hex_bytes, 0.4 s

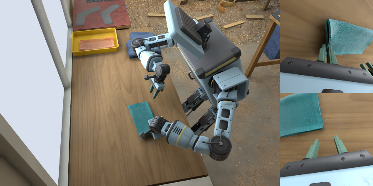R 85 1134 989, -26 96 -10, -34 1 94, 47. L 77 1159 706, -7 93 35, -31 -35 88, 7. Base. Camera 1198, 0 75 66, 100 0 0

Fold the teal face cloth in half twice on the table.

80080080080080080091C8017C385B7DE8247F1ED9800800800
